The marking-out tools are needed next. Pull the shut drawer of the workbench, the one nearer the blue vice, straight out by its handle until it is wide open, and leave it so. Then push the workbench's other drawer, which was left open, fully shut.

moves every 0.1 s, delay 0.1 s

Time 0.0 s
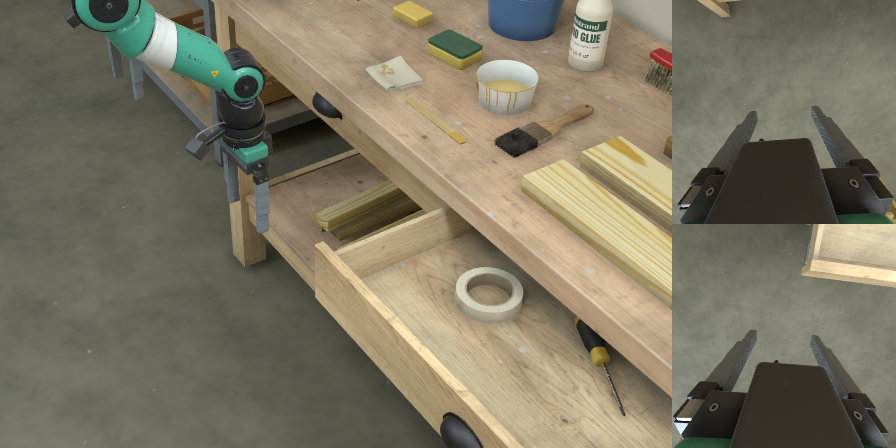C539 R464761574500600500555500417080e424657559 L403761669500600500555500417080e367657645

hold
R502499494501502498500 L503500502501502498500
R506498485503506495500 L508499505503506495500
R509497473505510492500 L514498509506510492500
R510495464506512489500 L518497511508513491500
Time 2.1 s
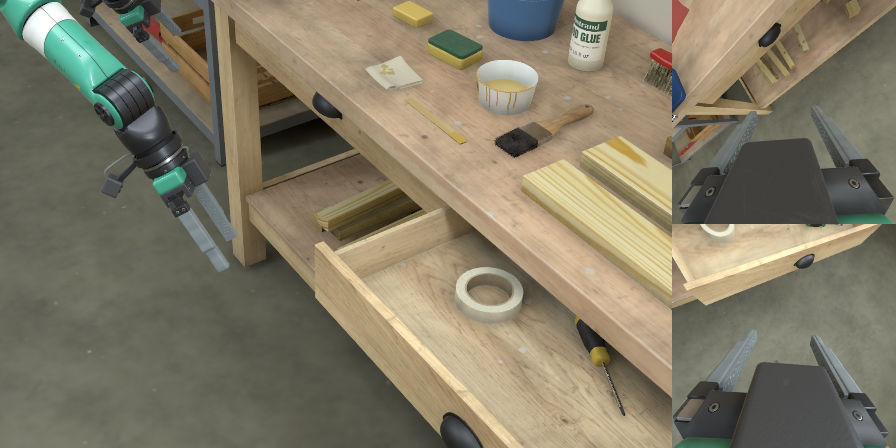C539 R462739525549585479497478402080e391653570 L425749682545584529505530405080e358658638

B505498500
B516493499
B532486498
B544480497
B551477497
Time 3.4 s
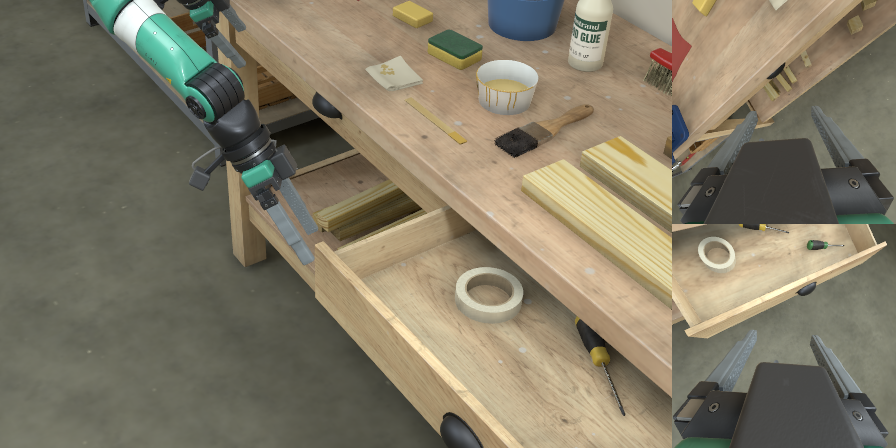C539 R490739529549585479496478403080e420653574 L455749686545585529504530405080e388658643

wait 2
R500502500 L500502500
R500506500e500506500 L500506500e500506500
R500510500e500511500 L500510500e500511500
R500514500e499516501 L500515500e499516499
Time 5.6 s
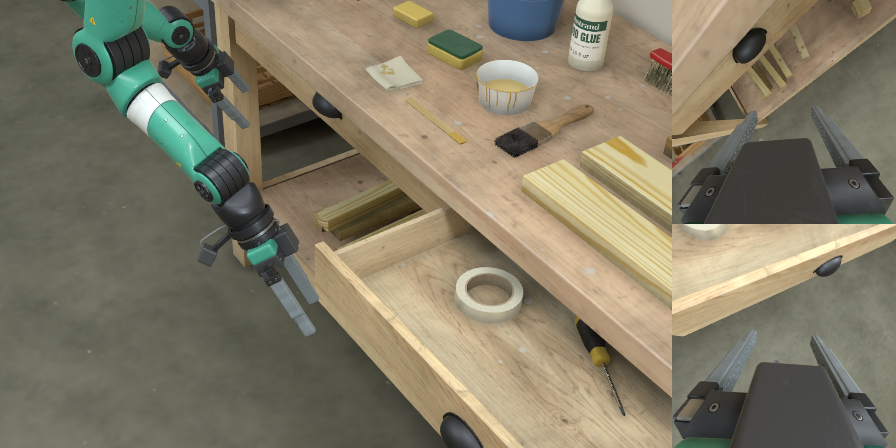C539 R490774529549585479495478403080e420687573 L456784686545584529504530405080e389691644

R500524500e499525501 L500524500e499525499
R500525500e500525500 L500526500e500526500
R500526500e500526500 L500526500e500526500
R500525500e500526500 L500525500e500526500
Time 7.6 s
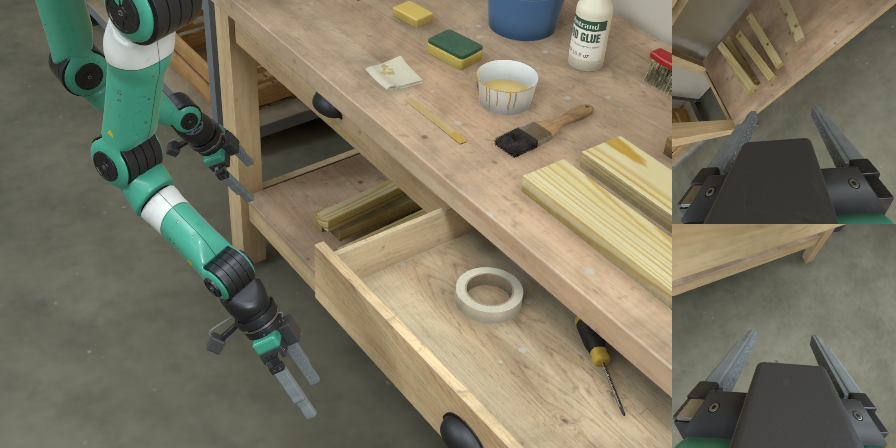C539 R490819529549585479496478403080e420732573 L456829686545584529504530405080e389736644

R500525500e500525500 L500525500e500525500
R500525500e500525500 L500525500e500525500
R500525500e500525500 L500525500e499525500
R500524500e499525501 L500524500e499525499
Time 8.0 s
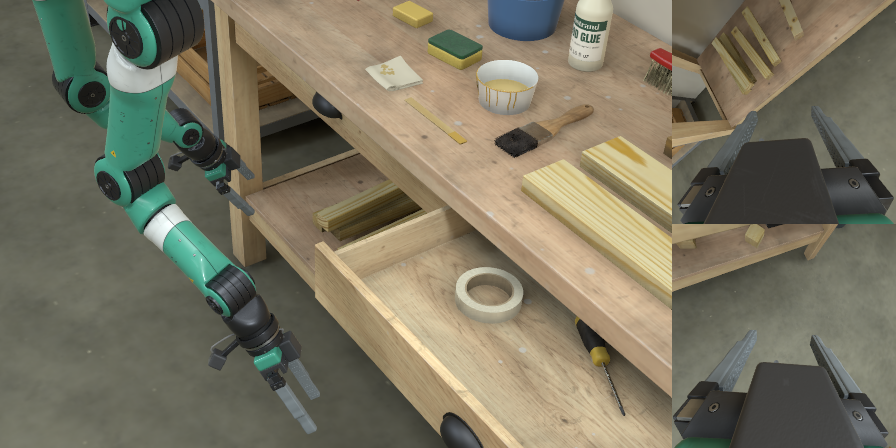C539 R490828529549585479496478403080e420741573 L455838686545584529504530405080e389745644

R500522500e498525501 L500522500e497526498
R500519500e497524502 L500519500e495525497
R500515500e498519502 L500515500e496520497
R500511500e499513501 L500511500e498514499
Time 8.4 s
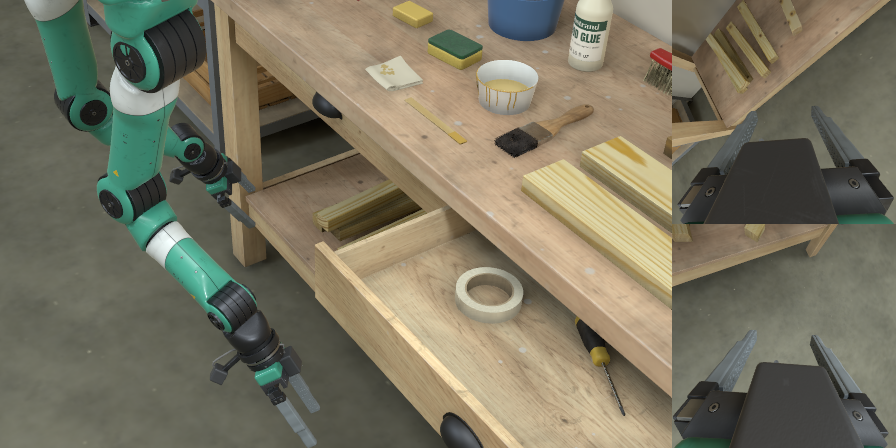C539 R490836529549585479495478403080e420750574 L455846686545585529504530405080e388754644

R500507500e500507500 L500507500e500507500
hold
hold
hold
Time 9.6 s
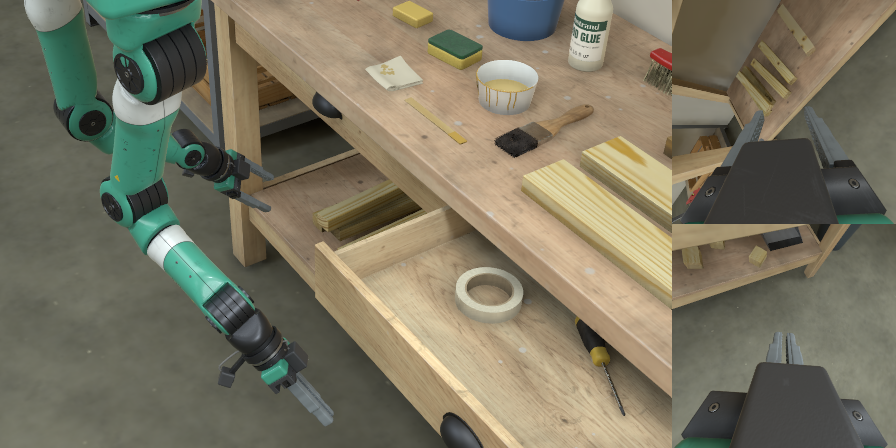C539 R497829529561578482496481402000e420753576 L466839692561570538493553415060e388758643

R514477498499497491500 L519473512519510493500
R513477498499497490500 L518472511519509493500
R512477497498497491500 L516471510519509493500
R512476497498497491500 L515470509519508493500
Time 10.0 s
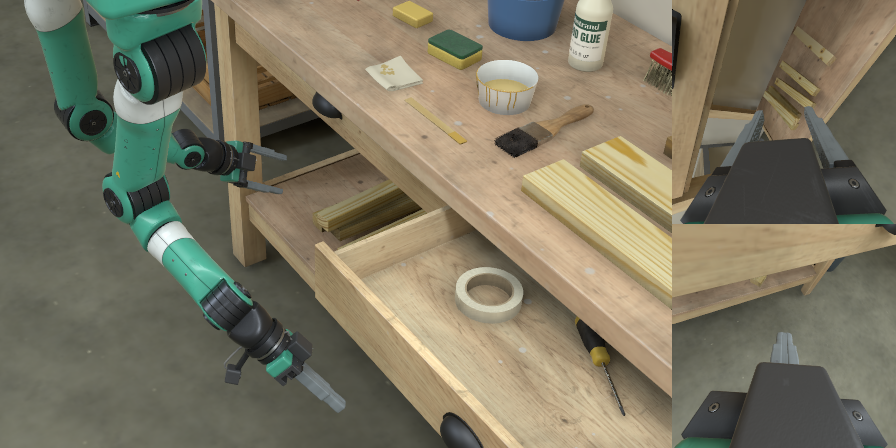C539 R502821528569570484497480402000e421752578 L472830696571554545488571431060e388757643

R512476497498498491500 L514469509520507493500
R511476497498498491500 L512468508520506494500
R511476497497498491500 L511467508521505494500
R510476496497498491500 L510467507521504494500
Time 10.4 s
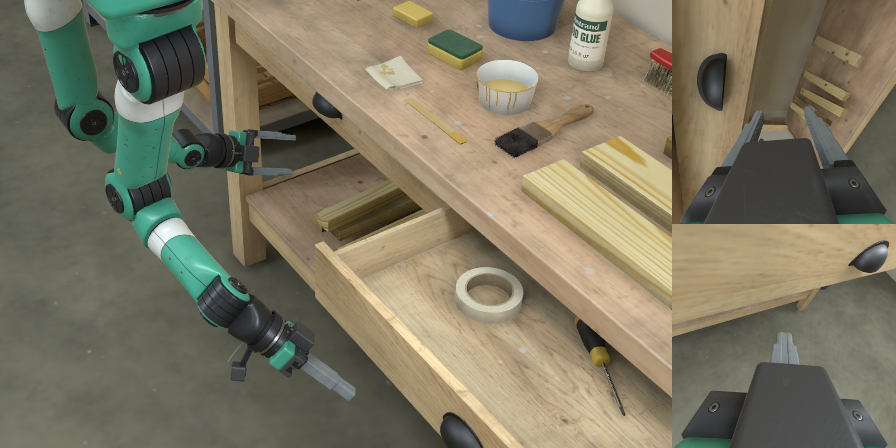C539 R506812527577562484498478402000e421752580 L477819699579537549489587451060e388757643

R509476496496498491500 L508467506521504494500
R508476496496498491500 L507466505521503494500
R508475497496498491500 L505466503521503495500
R507475496496498492500 L504466502521502495500
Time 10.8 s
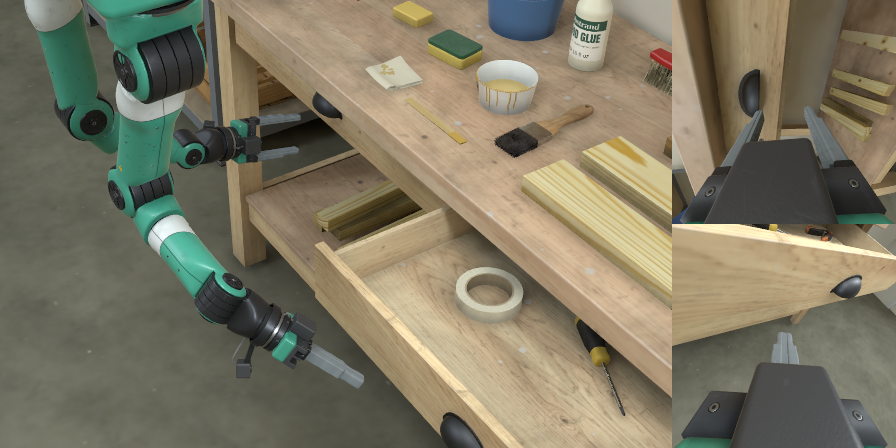C539 R509804526583553483498474404000e422752581 L480807701583519552494597475060e388757643

R506478496496498493500 L503469502520502495500
R505481496497499494500 L502473501517501495500
R503488498498499496500 L501483501
L501492500505500498500
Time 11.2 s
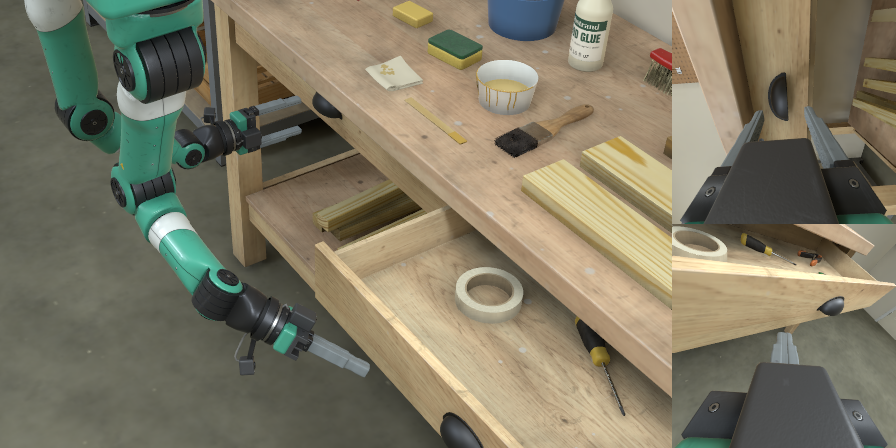C539 R511796524588545483497470405000e423752582 L481796702585502553499600498060e388757643

L500498500
hold
hold
L513500509
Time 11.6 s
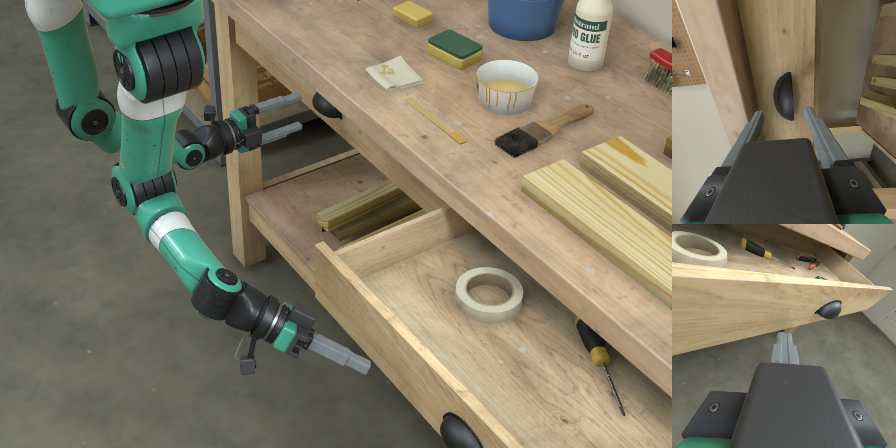C539 R511795524588544483497469405000e423752583 L481795702585499553501600500060e388757644

L525500517
L533499522
L530500520
L522501514
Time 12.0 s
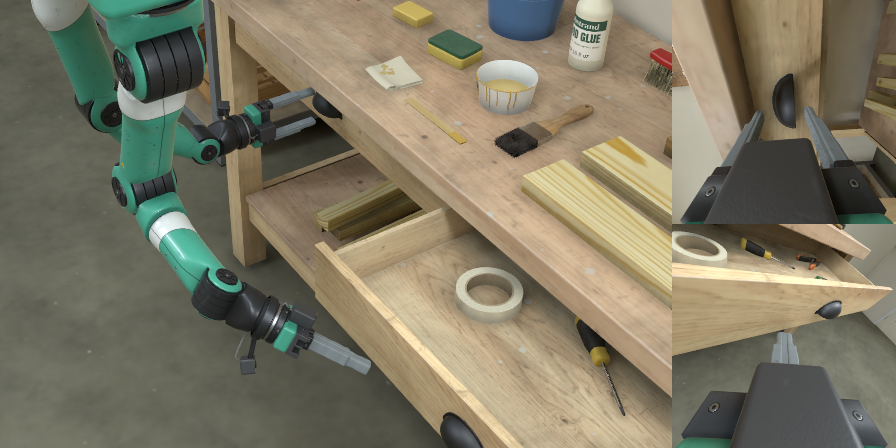C539 R511795524588544483497469405000e423752583 L489795707585499553501600500060e396757648

L516501510
L510501506
hold
hold
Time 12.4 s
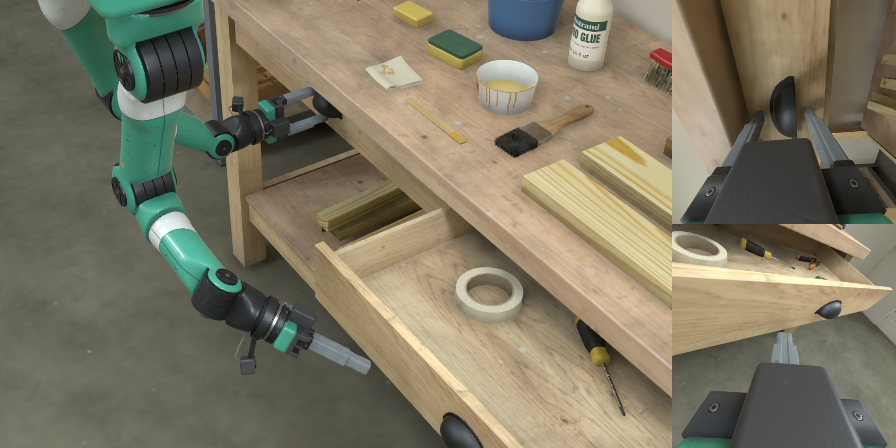C539 R511795524588544483497469405000e423752583 L495795710585499553501600500060e405754654

L499500500500500501460
L500500500500500501460
L500500500500500500460
L500500500500500500460
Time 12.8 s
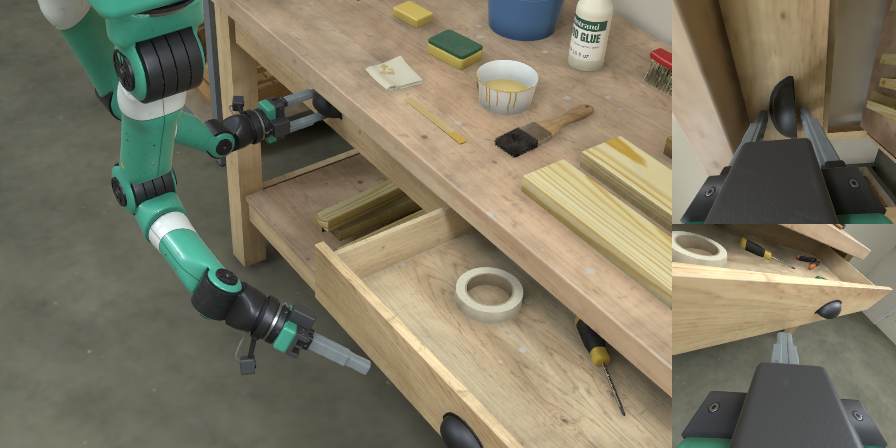C539 R511795524588544483497469405000e423752583 L495795710585500553500600500042e404754654

L500500500500500500465
hold
R500500500501501499500 L499501499
R501500500506503498500 L493501496
R501500500511506498500 L485501491
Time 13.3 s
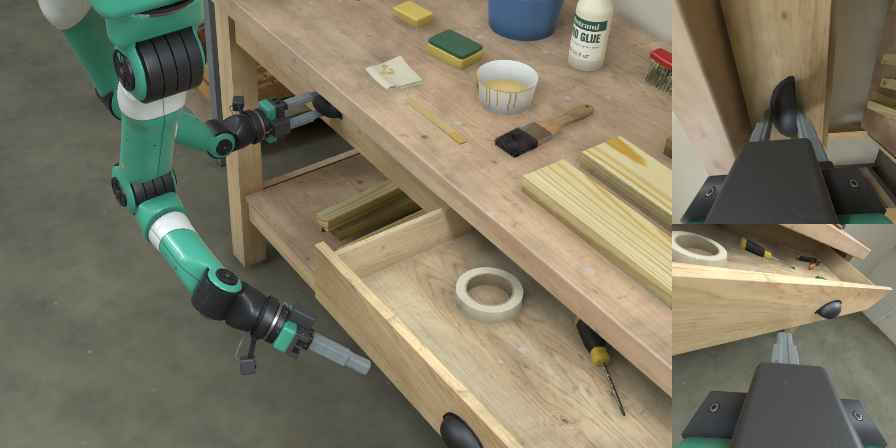C539 R511795524588544483497469405000e423752583 L495795710585499553501600500033e405754654

R500500499515508497500 L473501482
R497501498516508497500 L459501474
R496501498517508497500 L448501467
R497500498516507498500 L442501463
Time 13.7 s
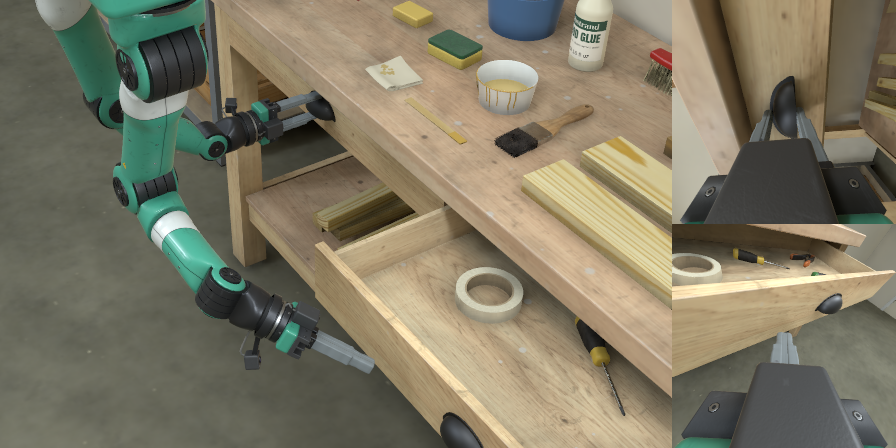C539 R512795525588543482488485402000e423752582 L490795707585500553500600500034e396757649

R498500499511505498500 L440501462
L440501461
L440501461
L440501462
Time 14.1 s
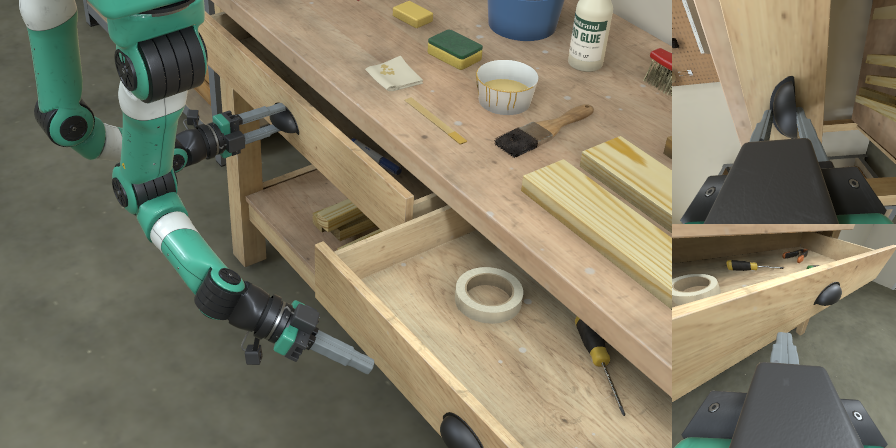C539 R512795524588543483481500402000e423752582 L471795695585500553500600500034e377757637

L440501462
L440501462
L439501462e460481478
L439501461e464479478
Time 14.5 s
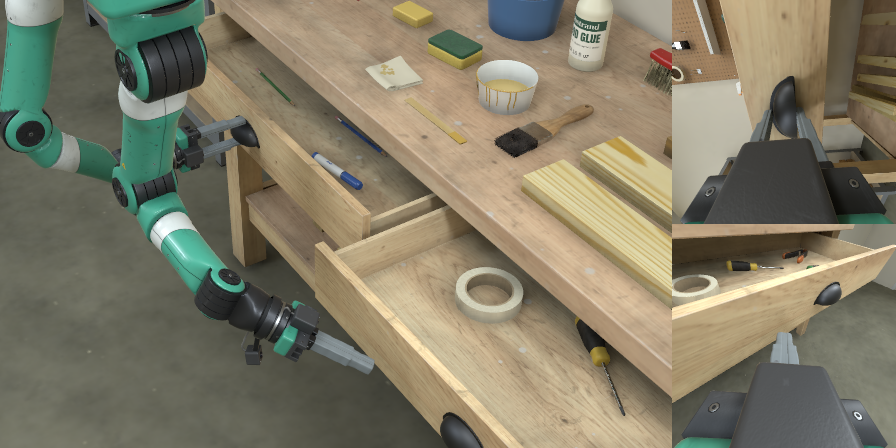C539 R513795524589543483481500402000e423752582 L452795683585500553500600500034e362752627

L439501461
L439501462500500500500
L439501462
L440501462
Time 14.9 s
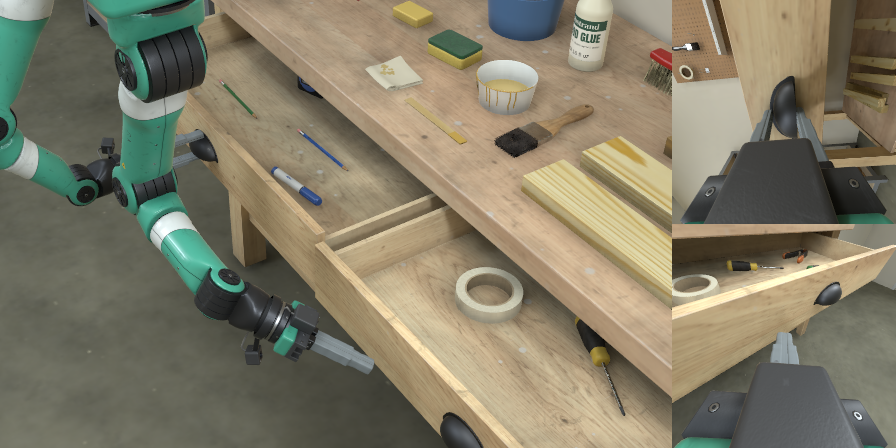C539 R512795524589543483481500402000e423752582 L432795671585500553500600500034e350745620

L444501465
L449501468
L458501474
L466501479
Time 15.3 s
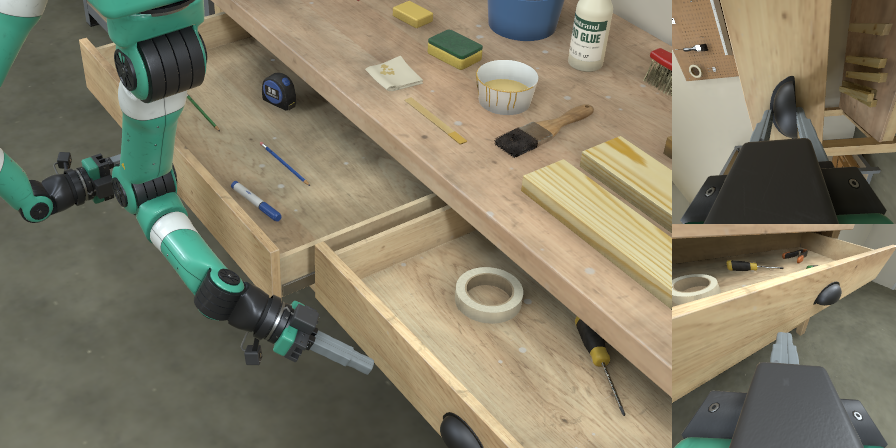C539 R512795524588543483481500402000e423752582 L414795660585499553501600501034e344739616

L473501484
L479501487
L484501491
hold
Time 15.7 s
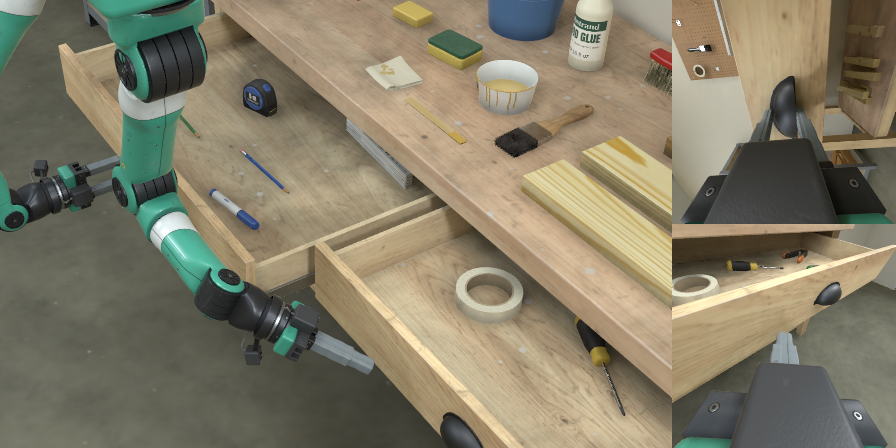C539 R512795524589543483481500402000e423752582 L406795654585499553501600501033e342737614

hold
hold
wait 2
R496501498
R494501498
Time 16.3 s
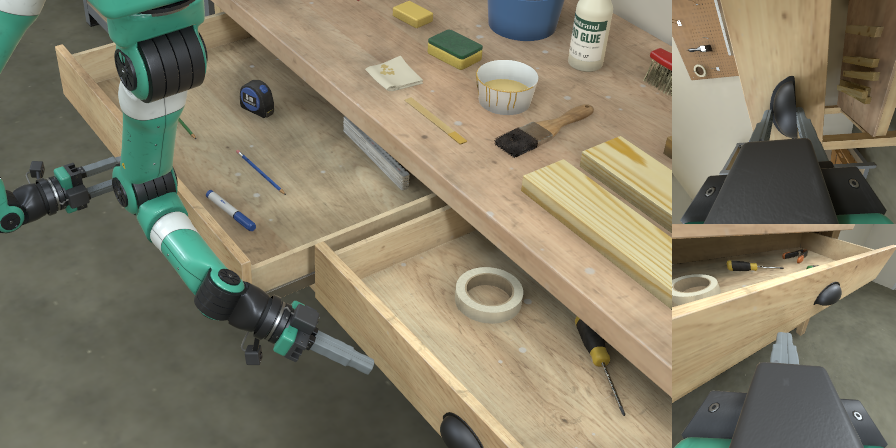C539 R512795524589543483481500402000e423752582 L405795654585499553501600501033e342737614

hold
hold
hold
R507501504500497501500 L496501498499500501527
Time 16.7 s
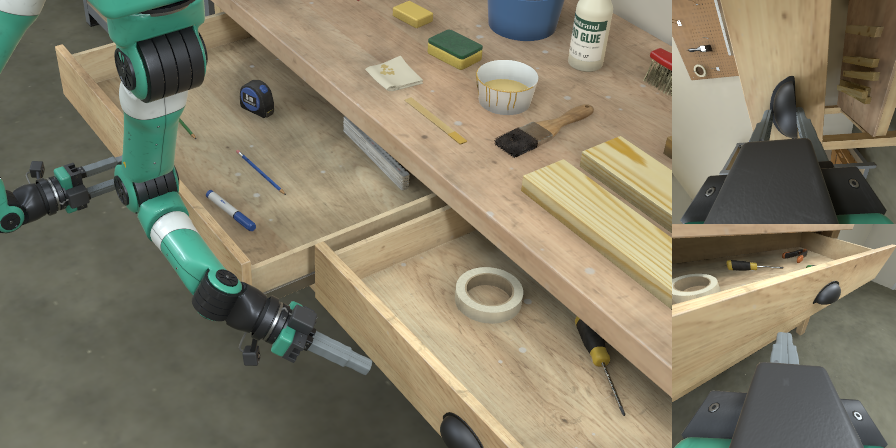C539 R512795524589543483481500402000e424751583 L405795654585499553501600501033e342737614

R516501510500495500500 L498501499499500501537
R522500514500494500500 L499501499
R522500515500494500500 L499500499500500501537
R523499515500494500500 L494499496
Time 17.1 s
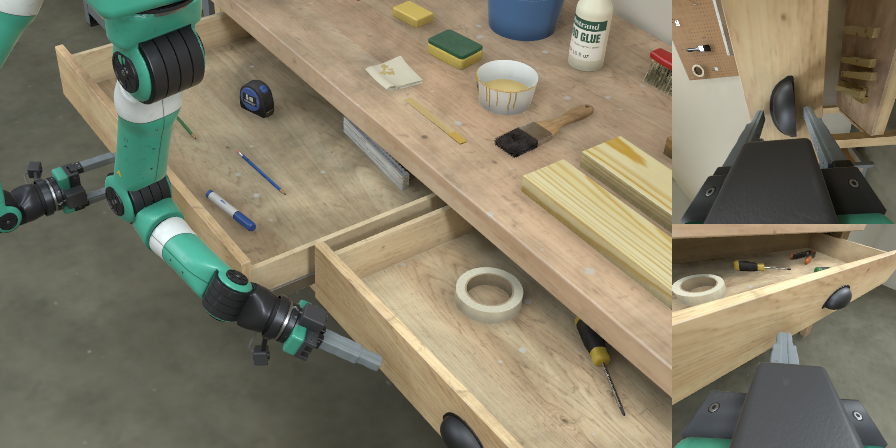C539 R517796527589543488486500401000e422752579 L404795653585500553500600500065e341737614

R523500515500493500500 L485500490500500500500
R530499520501491499500 L474500484
R540499526501489499500 L471500481
R546499530501488499500 L468499479
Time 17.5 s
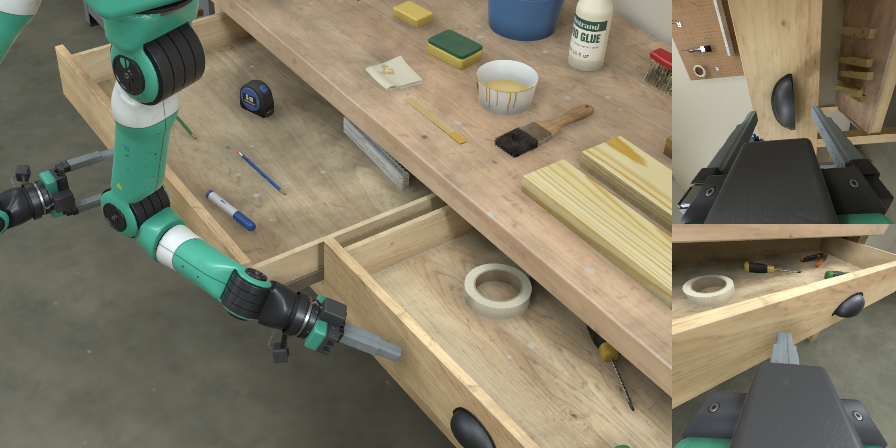C539 R525796533590543495495500400000e422754572 L398795649585500553500600500080e341736614

R547499531500487499500 L469498479
R546500530500487499500 L474497483
R546500530500487499500 L480497488
R546500530501487499500 L490498494
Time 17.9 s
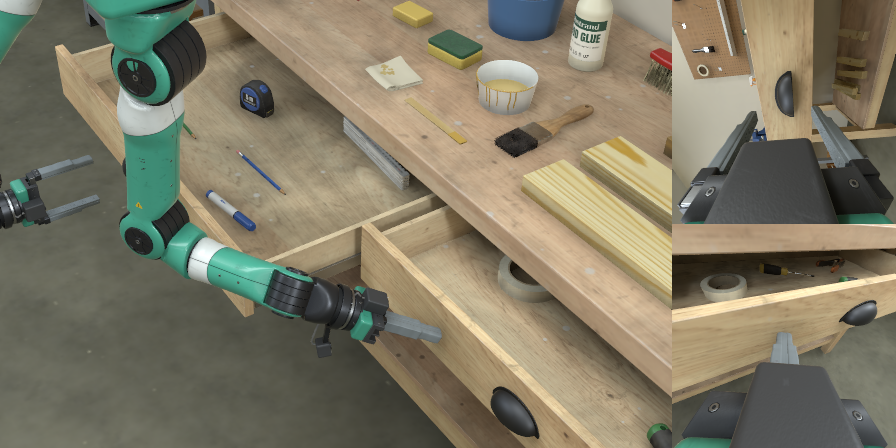C539 R541795543590543509510500401000e430757563 L387794642585500553500600500080e340735613

R546500530500487499500 L497499498
R545499530500487499500
R545499530500487499500
R545499530501488500500 L501500501
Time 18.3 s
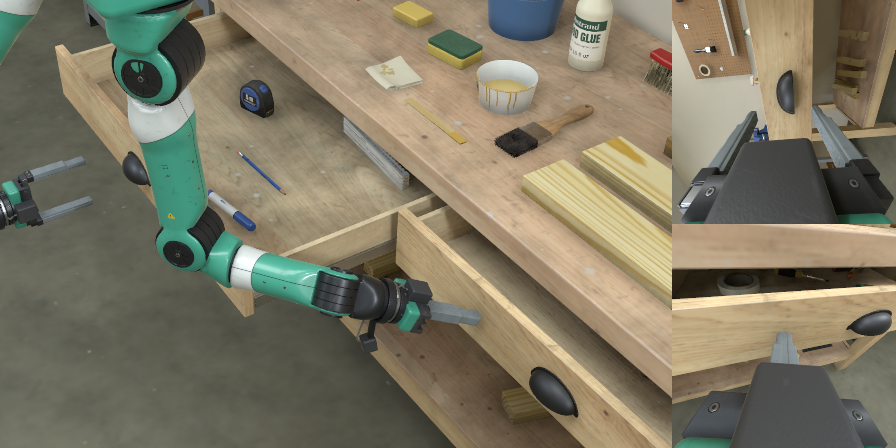C539 R557796553588542523525500403000e444757557 L385794641585500553500600500080e340736614

R545499530501488500500
R544499529500488499500
R542499528500488499500
R536499524500490499500
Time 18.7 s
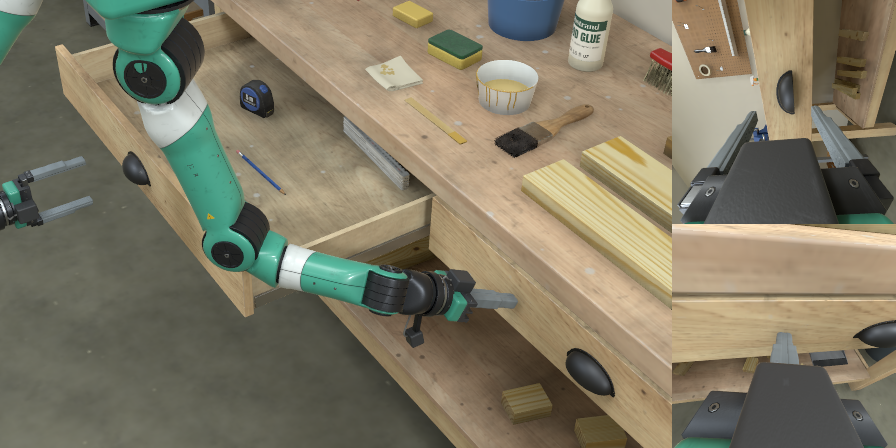C539 R573795563584541536540500408000e462754553 L385794641585500553500600500080e340736614

R529500520500493500500
R521500514500495500500
R515500510
R509500505
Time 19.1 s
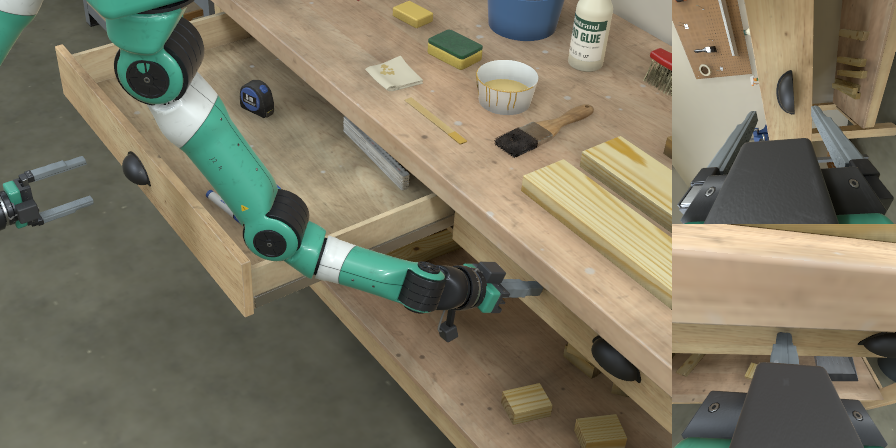C539 R583795569580541544548500412000e477747551 L385794641585500553500600500080e340736614

hold
hold
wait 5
L502500501
hold
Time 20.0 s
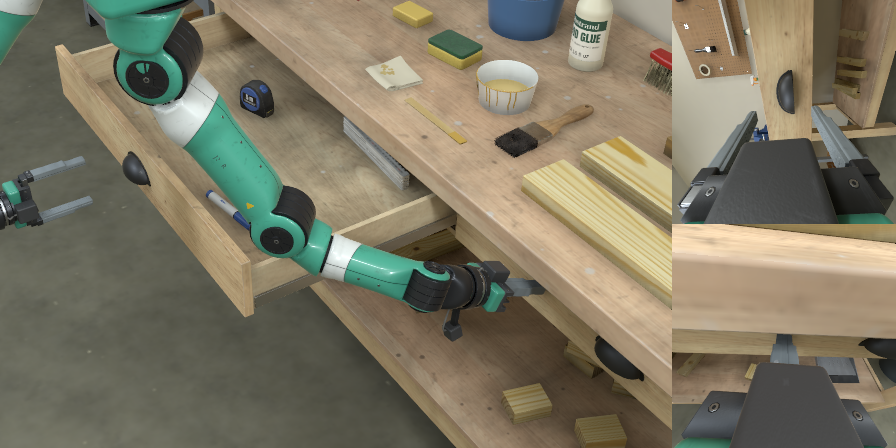C539 R584796570580541544549500413000e480746551 L385794641585500553500600500080e340736614

hold
hold
R490499493500503500500
R476499484500506500540
R460501474500510500540
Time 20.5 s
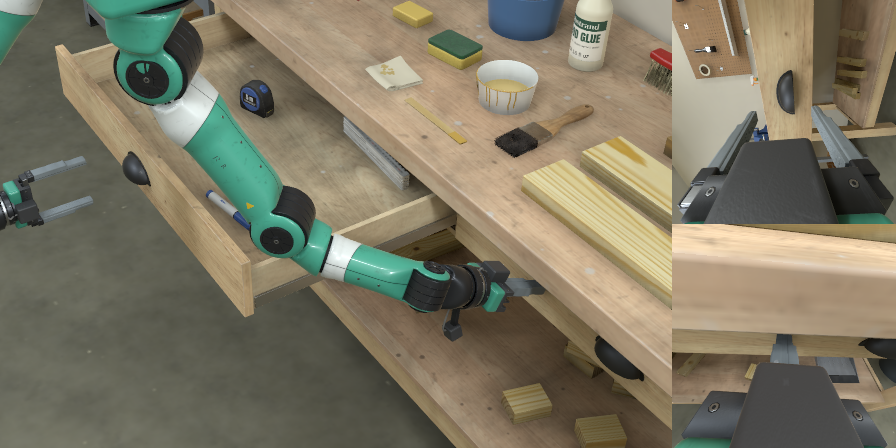C539 R584795570580541544548500412000e479746551 L385794641585500553500600500080e340736613

R451502469500513501540
R451501469500514500540
R455499471500513500540
R462499476500511500539
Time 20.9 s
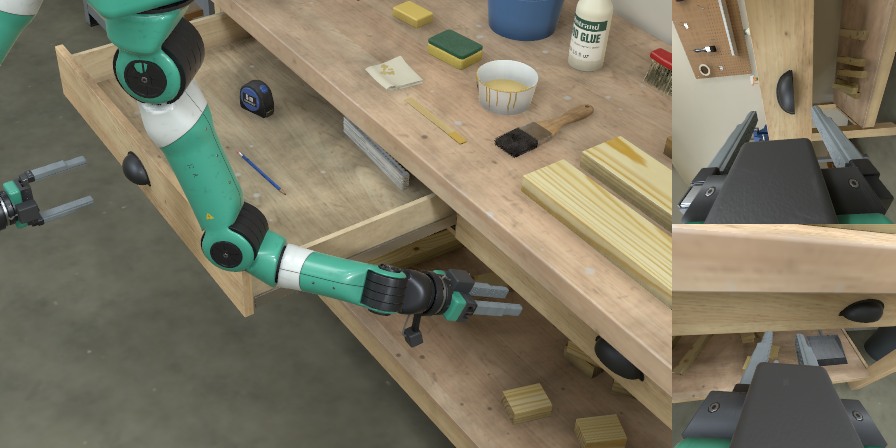C539 R569796560585542533536500407041e459755553 L385794641585500553500600500080e341736613

R471499480500508500500
R483500488500505500500
R492500494
hold
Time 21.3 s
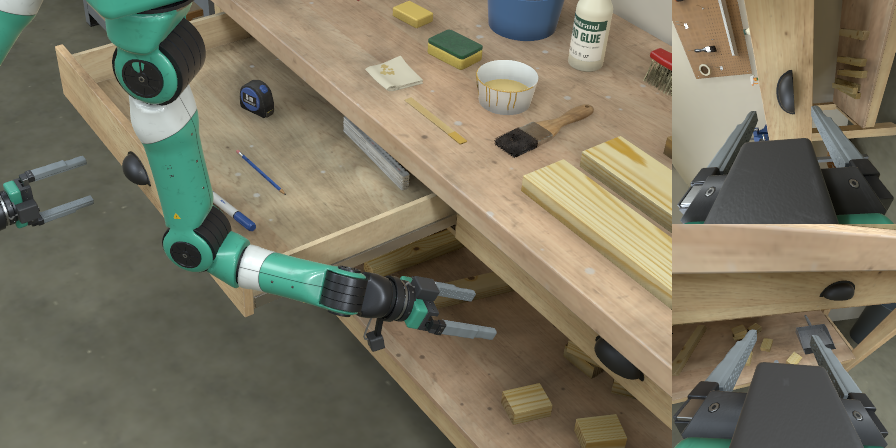C539 R557795553588542523526500403080e446757556 L385794641585500553500600500080e341736613

hold
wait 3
R502500501
R503500501
hold
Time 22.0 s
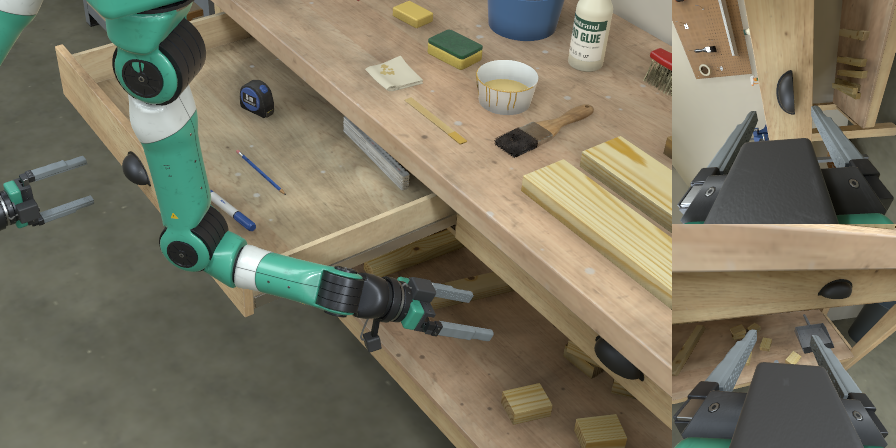C539 R557795553588542523525500403080e445757556 L385794641585500553500600500080e340736613

hold
hold
hold
hold
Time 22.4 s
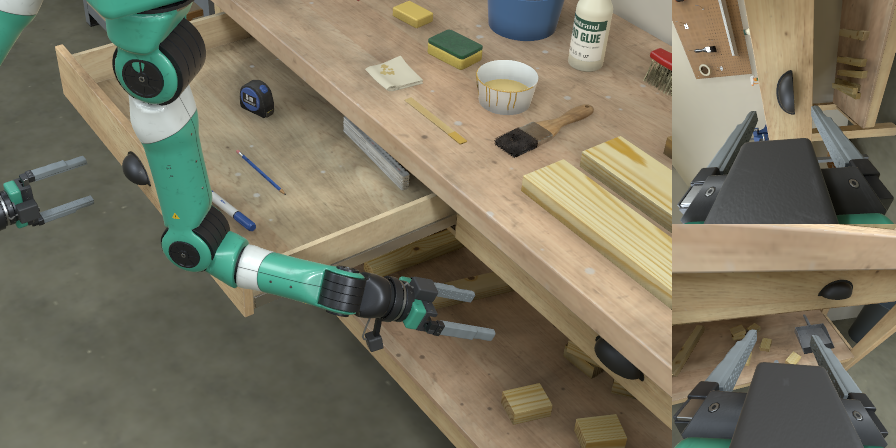C539 R557795553588542523525500403080e446757556 L385794641585500553500600500080e340736613

hold
hold
hold
hold
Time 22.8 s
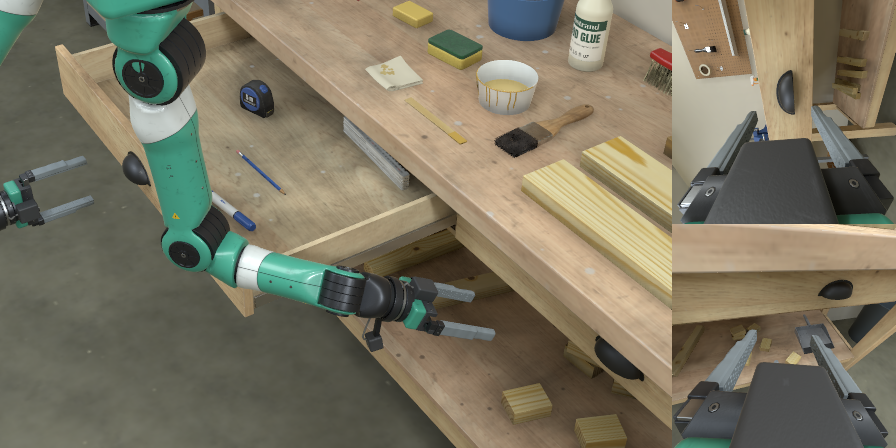C539 R557795553588542523525500403080e446757556 L385794641585500553500600500080e340736613

hold
hold
hold
hold
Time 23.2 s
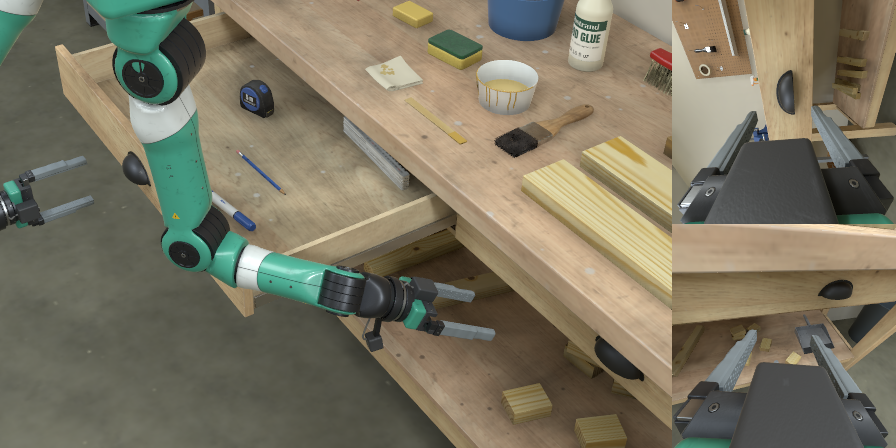C539 R557795553588542523525500403080e446757556 L385794641585500553500600500080e340736613

done
